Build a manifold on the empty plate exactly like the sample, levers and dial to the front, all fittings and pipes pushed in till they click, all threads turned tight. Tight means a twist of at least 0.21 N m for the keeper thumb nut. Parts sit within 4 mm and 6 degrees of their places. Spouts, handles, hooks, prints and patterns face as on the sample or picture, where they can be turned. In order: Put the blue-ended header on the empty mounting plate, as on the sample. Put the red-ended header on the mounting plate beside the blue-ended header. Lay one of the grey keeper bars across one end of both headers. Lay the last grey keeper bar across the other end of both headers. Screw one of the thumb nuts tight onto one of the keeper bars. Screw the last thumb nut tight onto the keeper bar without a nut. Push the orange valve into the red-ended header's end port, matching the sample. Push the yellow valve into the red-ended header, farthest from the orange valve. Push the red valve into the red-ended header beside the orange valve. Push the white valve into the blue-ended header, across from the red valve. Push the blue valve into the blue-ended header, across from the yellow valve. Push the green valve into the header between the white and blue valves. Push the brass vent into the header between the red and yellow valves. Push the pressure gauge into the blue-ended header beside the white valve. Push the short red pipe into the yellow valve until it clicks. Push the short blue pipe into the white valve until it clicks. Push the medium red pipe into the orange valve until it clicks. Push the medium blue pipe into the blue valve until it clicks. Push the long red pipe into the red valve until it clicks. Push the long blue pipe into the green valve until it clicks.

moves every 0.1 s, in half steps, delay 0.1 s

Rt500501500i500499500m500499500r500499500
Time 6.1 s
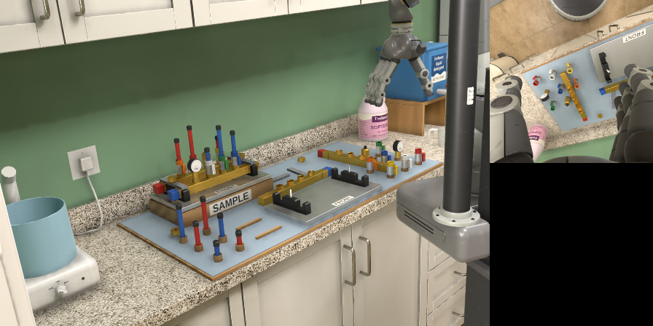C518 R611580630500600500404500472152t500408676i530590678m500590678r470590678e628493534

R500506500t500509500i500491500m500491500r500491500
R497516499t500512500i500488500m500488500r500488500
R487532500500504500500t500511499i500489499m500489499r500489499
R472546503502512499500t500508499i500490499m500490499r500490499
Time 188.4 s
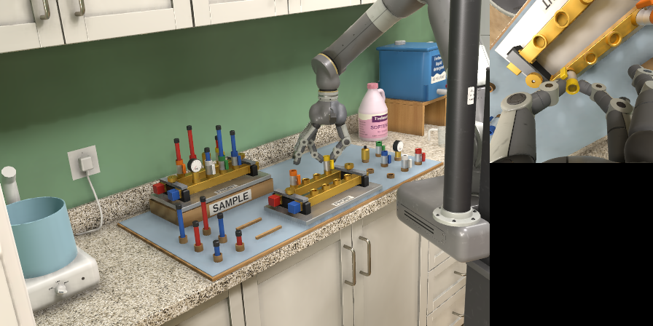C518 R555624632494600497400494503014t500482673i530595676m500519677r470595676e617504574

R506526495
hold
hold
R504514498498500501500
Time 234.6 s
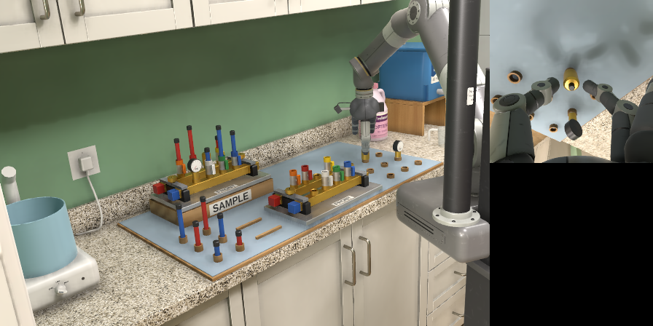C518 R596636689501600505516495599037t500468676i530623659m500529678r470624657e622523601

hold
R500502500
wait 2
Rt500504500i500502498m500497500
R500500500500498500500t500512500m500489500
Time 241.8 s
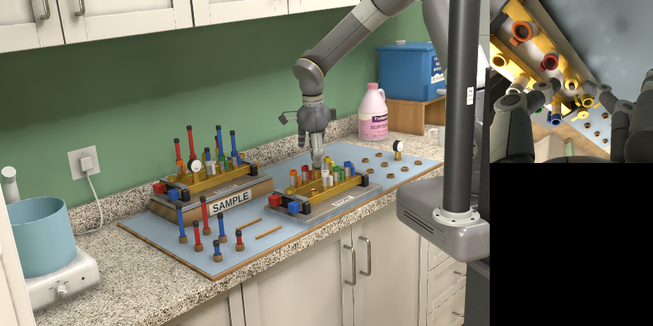C518 R545623623502599511498489599033t500471675i530616664m500528677r470615664e610500562

R554462544498486501500i500505496
R575488563497482499500i500505496r500501499
R582502568497480499500i500505496
R583508566497480499500
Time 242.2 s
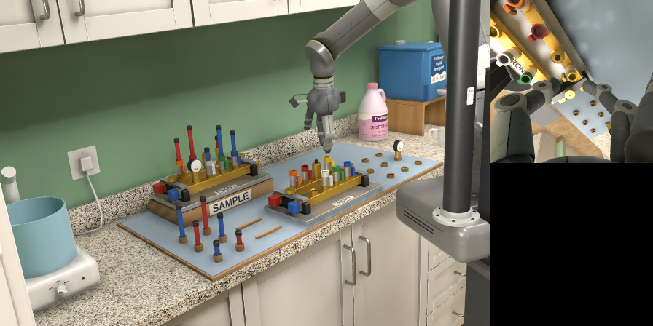C518 R555612631500599510489490599035t500470676i530622660m500528678r470624658e615498559

R584510568498480501500
R582510568500478500500
R582508568500478500500
R583508566499480498500e529512539
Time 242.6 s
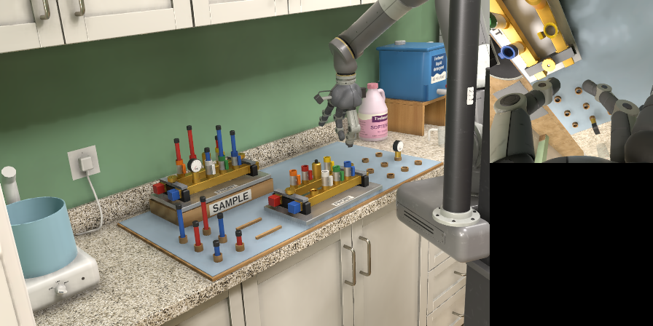C518 R573614646498600509473491596035t500470676i530624657m500528678r470624657e620499565

R583508566497480499500e530516541
R584510568498480501500e528518542
R581510567500480500500
R581508567499480498500
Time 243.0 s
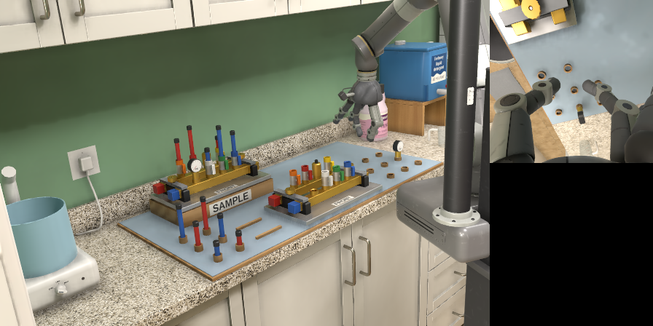C518 R592616660497600506458493591035t500470676i530625657m500528678r470624657e626503574

R582508568499480498500
R582510568500480500500
R581510567500480500500
R575516560499482498500
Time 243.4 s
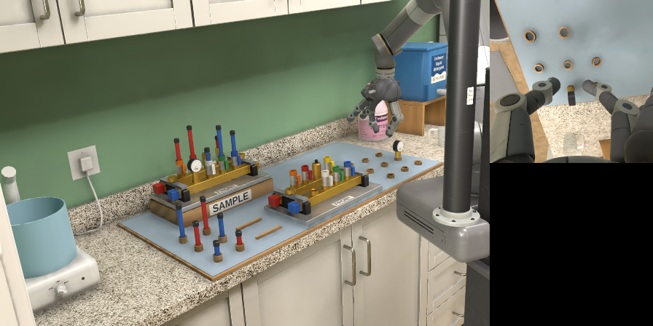C518 R607618673497600505446494584035t500470676i530625657m500528678r470624657e633508584

R562532552499484498500
R542538535502488499500
R519534515
R504522504
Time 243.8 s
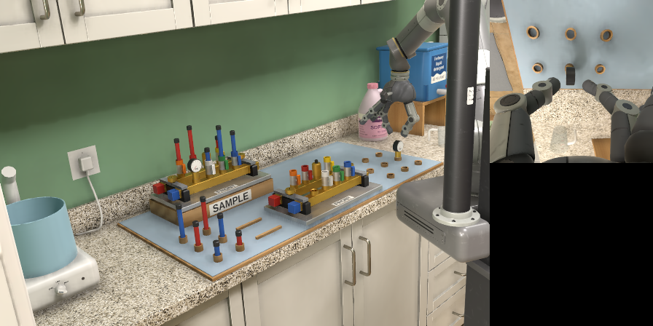C518 R623623686496600503435495576035t500470676i530625657m500528678r470624657e638516594

hold
hold
R499498498500500500500
hold
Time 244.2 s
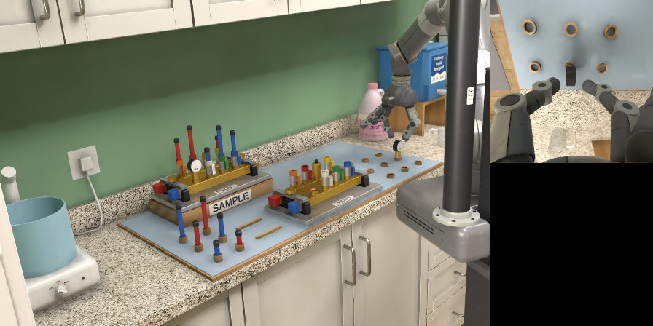C518 R624627687496600504434495575035t500470676i530625657m500528678r470624657e639517595

R500500500
R500504500
R500510500
R498520501
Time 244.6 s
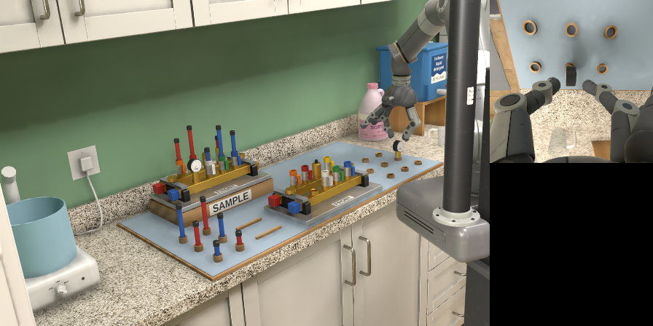C518 R624627687496600504434495575035t500470676i530625657m500528678r470624657e639517595

R499532498
R499534498
R500524500
R500514500
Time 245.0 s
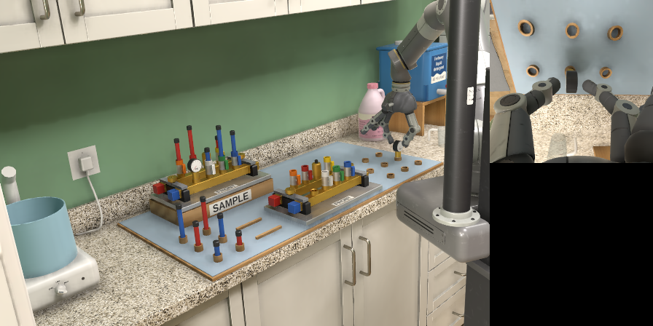C518 R624632686497600504434495575035t500470676i530625657m500528678r470624657e639519597

hold
hold
hold
R500500500500498500500t500504500m500495500
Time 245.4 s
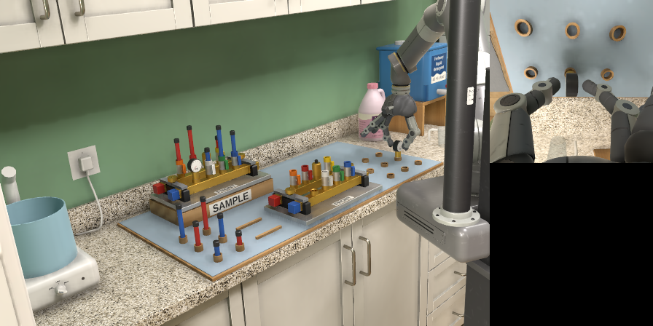C518 R624635687496600504434495575035t500470676i530625657m500528678r470624657e639520597

hold
Rm500494500
R500498500t500504501m500494500
Rt500504501m500494500
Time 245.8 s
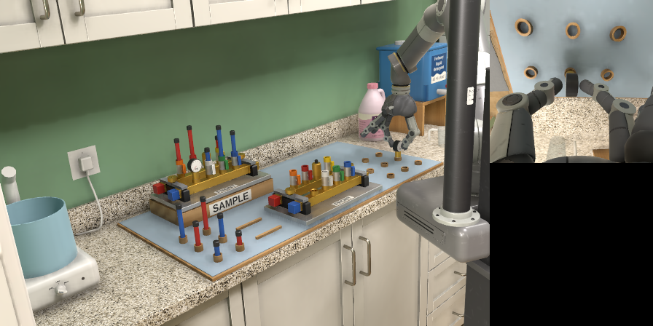C518 R624635687496600504434495575026t500474675i530625657m500523678r470624657e639520597

Rt500505500m500494500
Rt500506500m500494500
Rt500506500m500494500
Rt500501499m500498499
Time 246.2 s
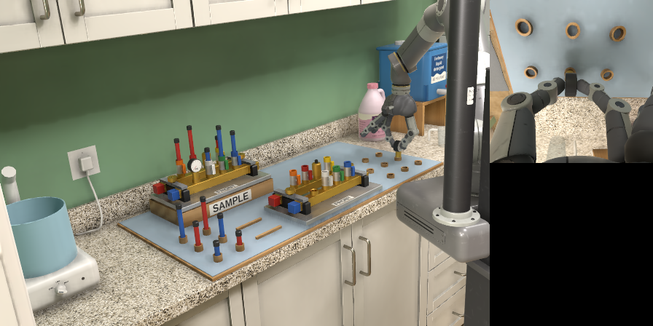C518 R624635687496600504434495575016t500478676i530625657m500517679r470624657e639519597

R500498500t500512495i500497503m500480491r500497503
R500488500500502500500t500523488i500493506m500464479r500493506
R499472498t500531483i500493506m500454470r500493506
R494448492i500492506m500455471r500492506
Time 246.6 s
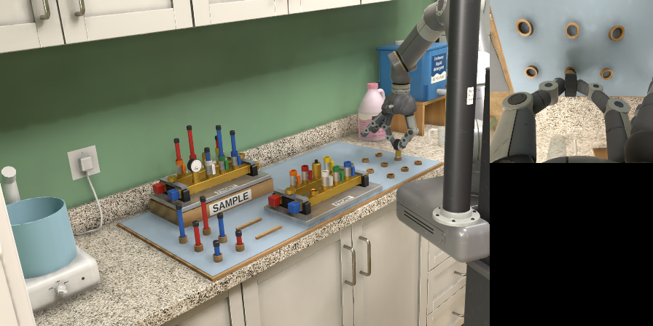C518 R624633687496600504434495575011t500480675i530620661m500515677r470620661e639519597

R485430483t500530485i500492506r500492506
R466432464i500492506r500492506
R448446441i500492505r500492505
R436464427i500492505r500492505
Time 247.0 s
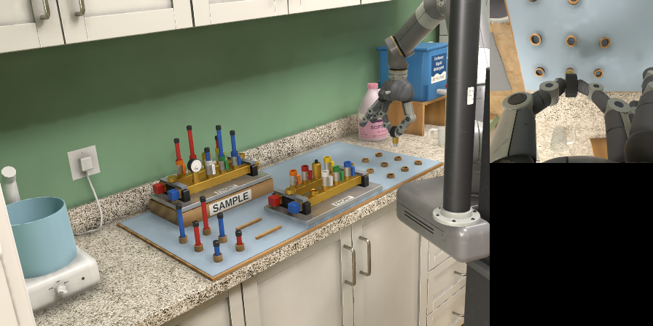C518 R620621682496600504434494575011t500481675i530612667m500515677r470612667e637513590

R433476422500500500500i500493504r500493504
R433482422i500492504r500493504
R432482423
R432484423i500494503r500495502
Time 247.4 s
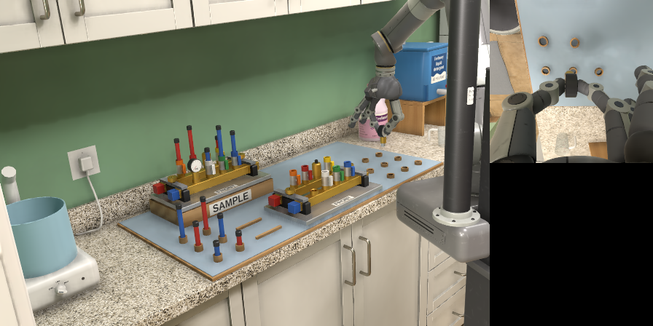C518 R604614664496600505435494575011t500481675i530602673m500515677r470602673e631504576

R432484423499500503500i500494503
R431482421r500497501
R433482422r500496502
R432482423
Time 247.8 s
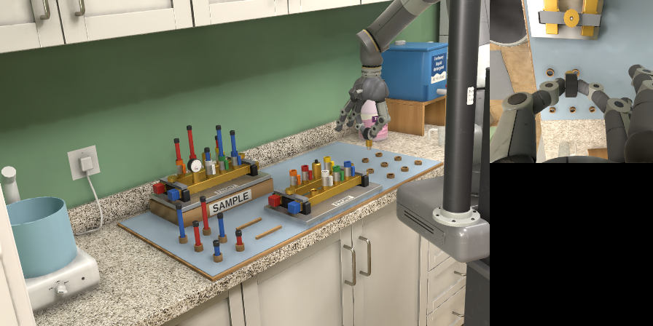C518 R588611647495600505435493575011t500481675i530595676m500515677r470597675e627498563

R432482423
R433482422500500500500
R433482422
R432482423
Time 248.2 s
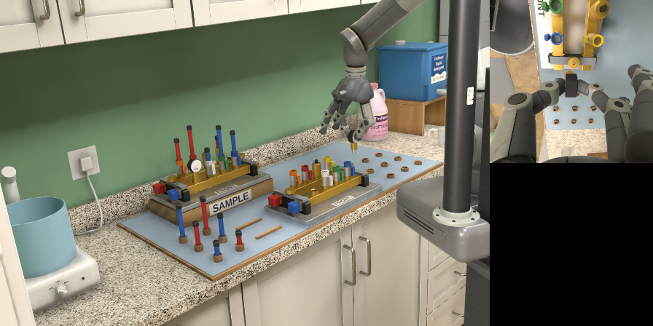C518 R573607629496600506435493575011t500481675i530595676m500515677r470594677e624495551

R432482423499498503500
R432482423
R433482422
R432486423500500500500
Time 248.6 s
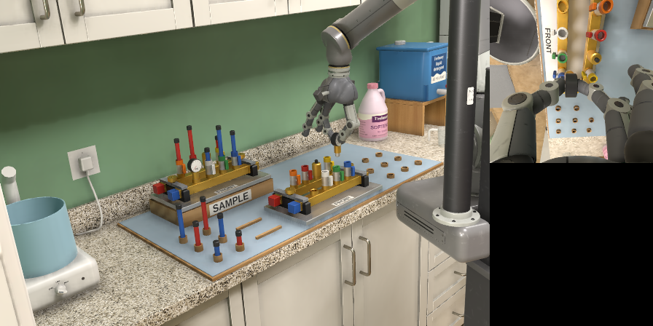C518 R558603612495600506434492575011t500481675i530595676m500515677r470594677e623494542

R432490424
R437508429
R445532436
R462556456499500503500
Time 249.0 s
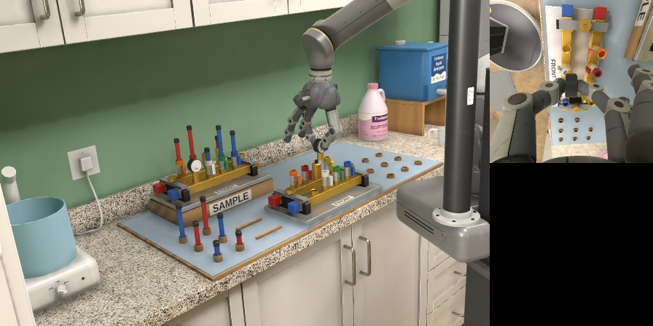C518 R544603596495600507434492575011t500481675i530595676m500515677r470594677e621494539

R478566475
R492556488
R499536498
R501516502
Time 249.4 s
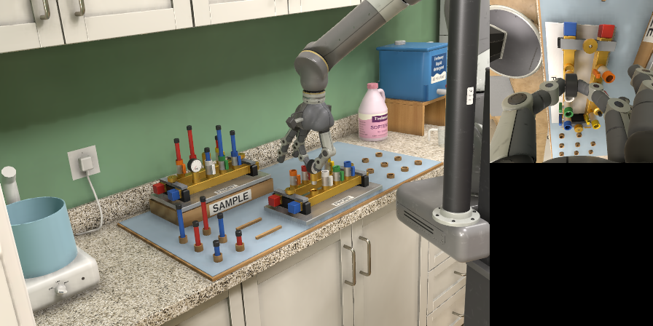C518 R539616591495600506434492575011t500481675i530595676m500515677r470594677e618495546

hold
hold
hold
R500502500502494504500
R499508503502490508500
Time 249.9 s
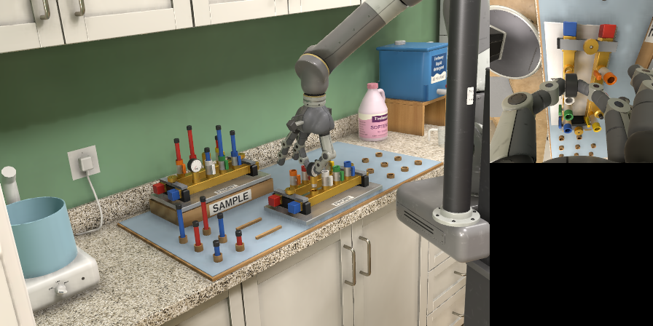C518 R539617591494600506434491575011t500481675i530595676m500515677r470594677e617495547

R501512502502494508500
R501516502
R500518500500500500500
R500518500
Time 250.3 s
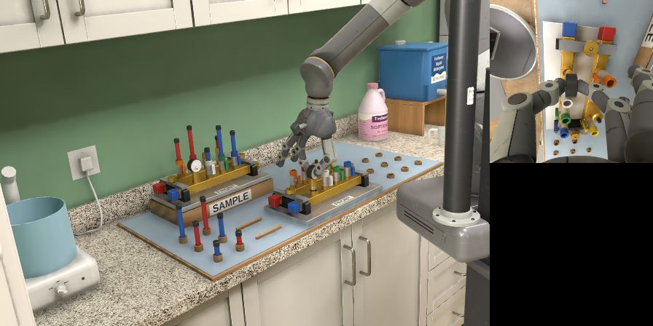C518 R539620592489599507432487572011t500481675i530595676m500515677r470594677e618495547

R500520500e498504519
R501520497
R504522498
R504528498
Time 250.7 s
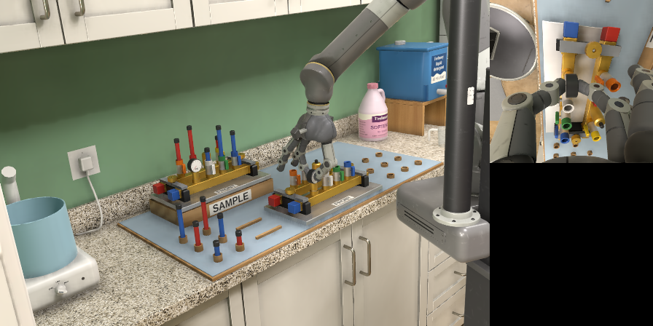C518 R539622591490599507431488572010t500482674i530595676m500516677r470594677e617495550

R504528498
hold
hold
R503516501500500500500
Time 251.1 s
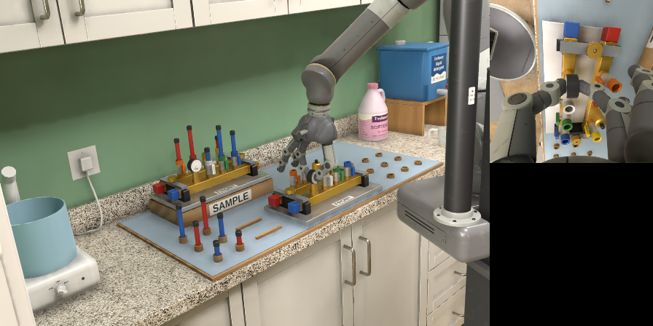C518 R539623591489599508432487572010t500483673i530595676m500516677r470594677e617495550

R501508502501500502500
R500500500504500503500
R500494500504500503500
R500494500
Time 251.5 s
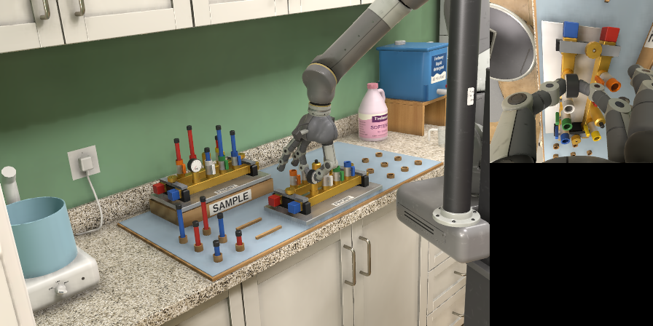C518 R539623591488599509432485571010t500482674i530595676m500516677r470594677e618495547

R501494502
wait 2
Rt500515494m500474488
Rt500501500m500499500
Rt500499500m500501500
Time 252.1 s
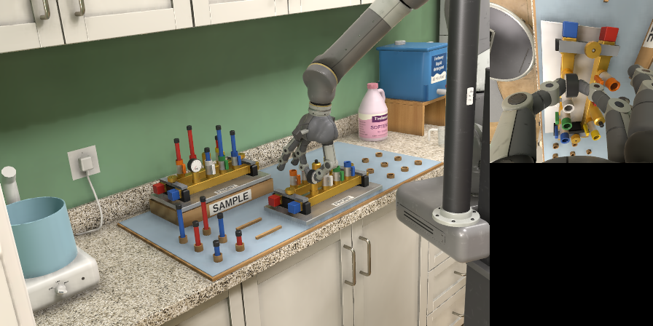C518 R539622591488599510432484571011t500482674i530595676m500516678r470594677e618495547

Rt500498499m500502499
Rt500497499m500503499
Rt500495500i500509496m500506500r500509496
Rt500493501i500517491m500506500r500517491
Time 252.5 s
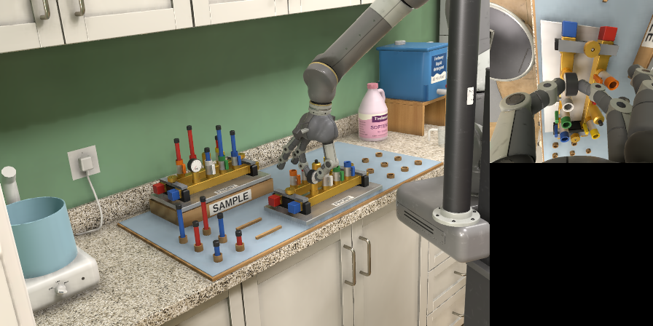C518 R540622591487599510432484571017t500478674i530595676m500519678r470594677e618495546

Rt500496501i500521487m500504500r500517490
R499494498i500518487r500515490
R499482498r500513490
R498462496i500508493r500511491
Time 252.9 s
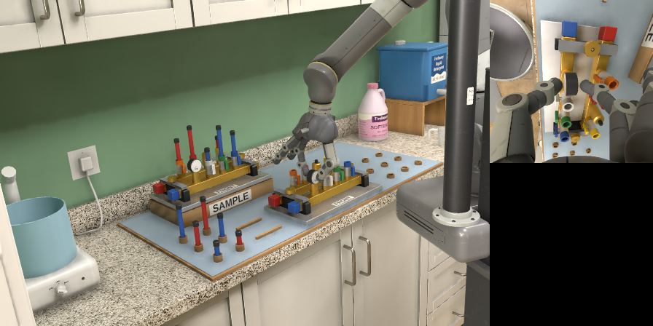C518 R539621591487599510432484571028t500473675i530615665m500524678r470612667e618495546

R494438492500502500500i500505496r500508493
R474442475499508498500i500504497
R448472450498516496500
R429500435496522497500
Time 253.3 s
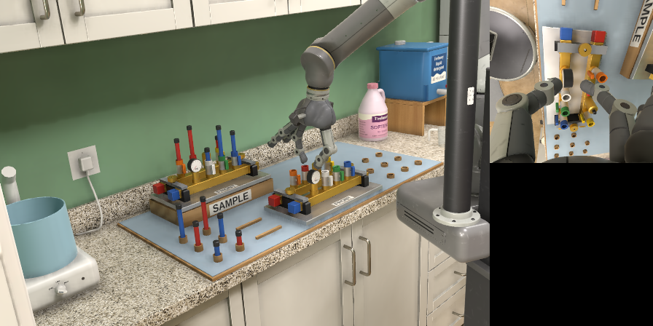C518 R537610589487599511434484573028t500473675i530624657m500525678r470624658e620494539

R424512431496522497500
R425514428496522497500
R425516428496524497500
R425516428496524497500
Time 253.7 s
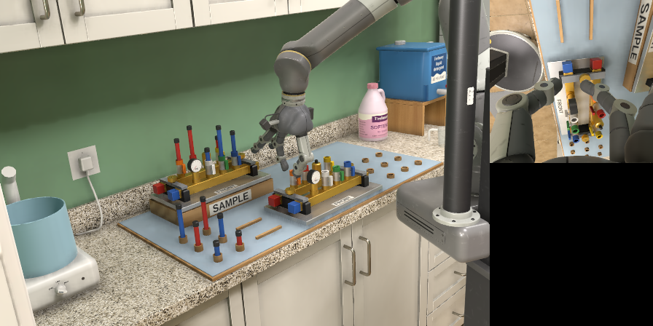C518 R521612574492599510447487584028t500473675i530625657m500525678r470624657e612496549

R427516427496522497500
R427516427495522498500
R425516428495522498500
R427518432496522500500
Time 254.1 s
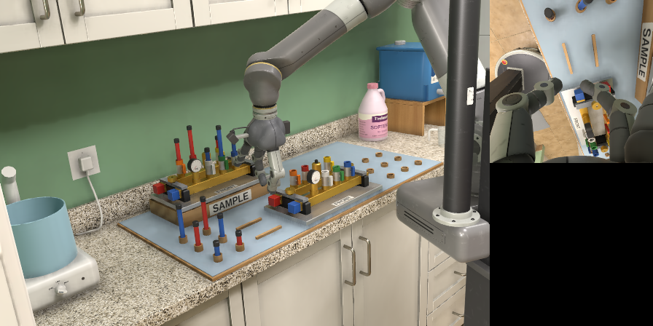C518 R505615558496600508462491592028t500473675i530625657m500525678r470624657e596503556

R430524432496522500500
R442538442497518499500
R457556459498512501500e440540506
R478558478498508501500
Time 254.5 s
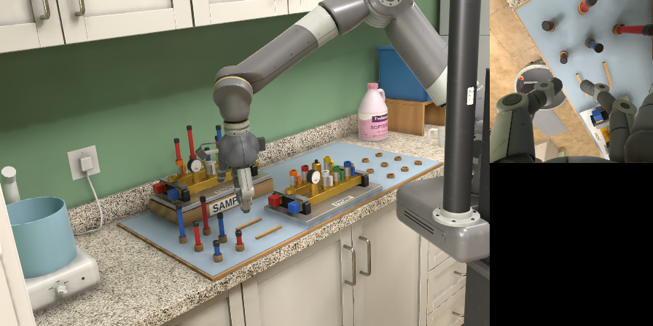C518 R491620545499600506476494597028t500473675i530625657m500525678r470624657e579512556

R491542491
R499522498
R500508500
R501502502
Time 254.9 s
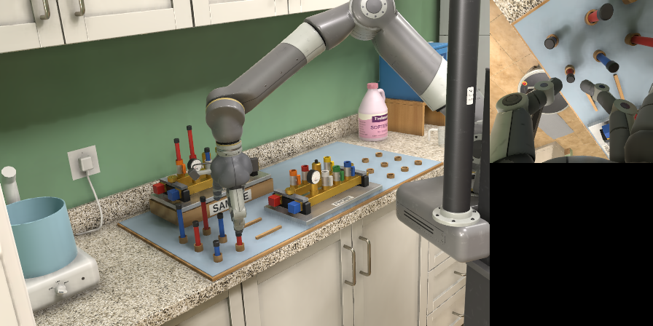C518 R486631540500600505481495598028t500473675i530625657m500525678r470624657e572517558

hold
hold
R503510501
R503524501
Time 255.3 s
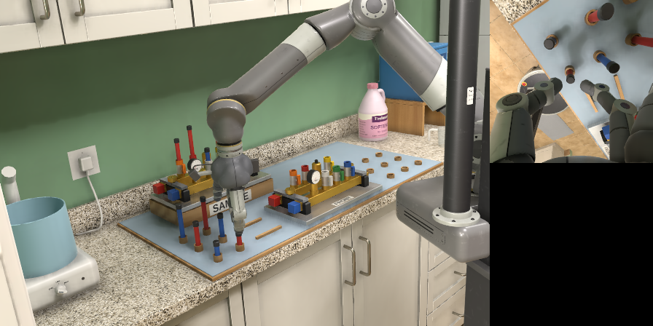C518 R486631540499600505481495598028t500473675i530625657m500525678r470624657e572517558

R502530499
R500528500
R500516500
R500504500
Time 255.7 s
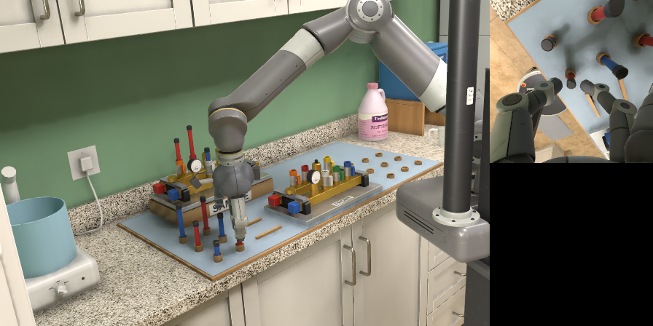C518 R487637540500600505481495598028t500473675i530625657m500525678r470624657e570519558

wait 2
Rt500503501m500496500
R500500500500498500500t500510501m500489500
Rt500504499i500499501m500493498r500499501
Rt500502500i500500499m500498500r500501500
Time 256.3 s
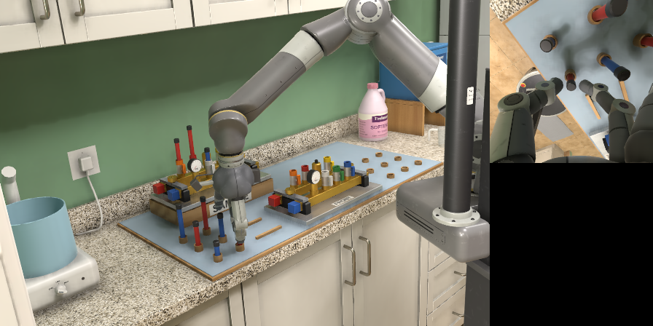C518 R486637540499600505480495598022t500476676i530625657m500521678r470624657e570519558

Rt500502500m500498500
Rt500509497i500498501m500488496r500496503
Rt500516494i500497503m500477490r500493506
R500496500500502500500t500519492i500495504m500473487r500493506
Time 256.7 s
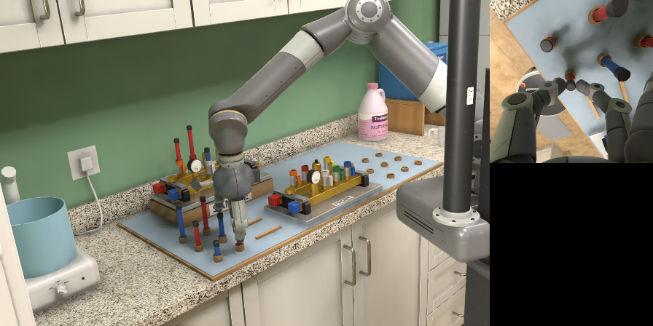C518 R486637540499600505480495598012t500480676i530620661m500516677r470624657e570519558

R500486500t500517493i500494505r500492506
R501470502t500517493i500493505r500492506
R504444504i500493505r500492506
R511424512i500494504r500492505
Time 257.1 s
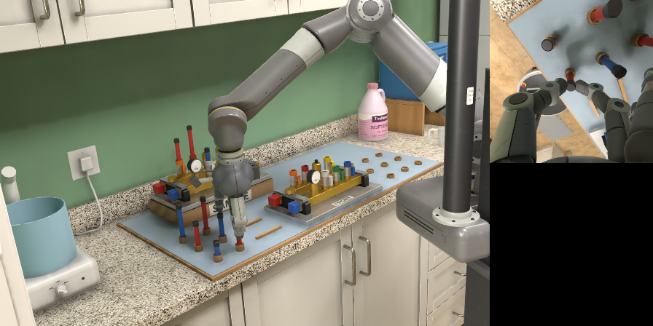C518 R486634540499600505481495598009t500482675i530613667m500515677r470614665e571517558

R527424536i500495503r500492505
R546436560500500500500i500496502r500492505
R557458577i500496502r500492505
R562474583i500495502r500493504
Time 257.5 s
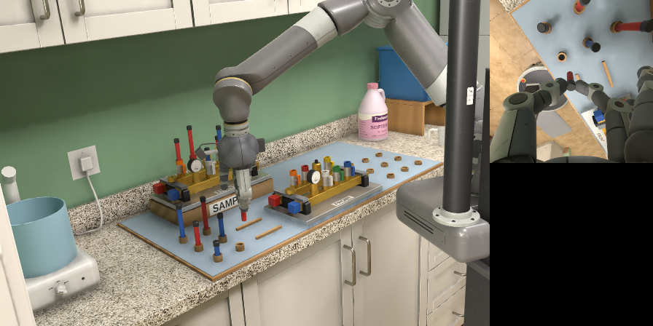C518 R492619548499600505481495598009t500482675i530606671m500515677r470605671e582509557

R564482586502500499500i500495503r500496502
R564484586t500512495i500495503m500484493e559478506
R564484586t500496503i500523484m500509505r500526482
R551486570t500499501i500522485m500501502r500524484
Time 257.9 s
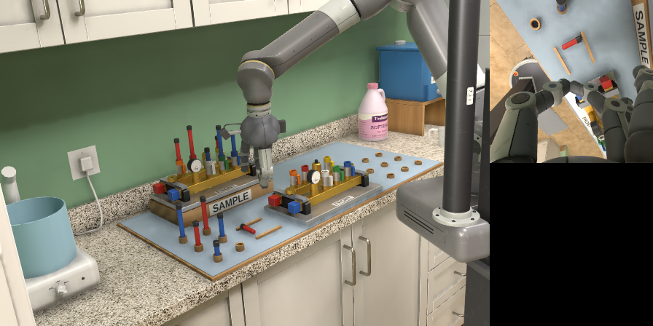C518 R506614566498600506481494598000t500488673i530600674m500505673r470598675e597503558

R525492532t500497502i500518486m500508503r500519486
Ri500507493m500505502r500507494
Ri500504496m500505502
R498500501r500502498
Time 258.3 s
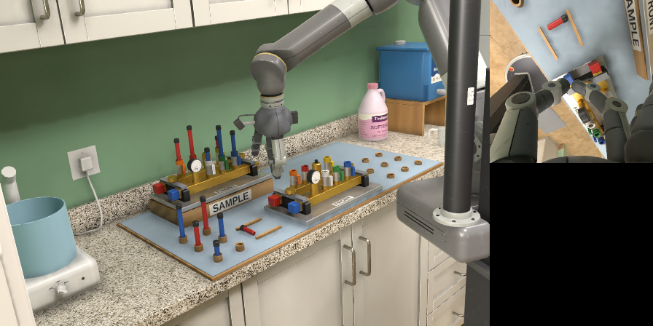C518 R513612575498600506481494598003t500485675i530622659m500512677r470623659e602501558

R501500502
R502504499t500493500m500507500
R501514497500498500500t500485500m500515500
R499526498500490500500
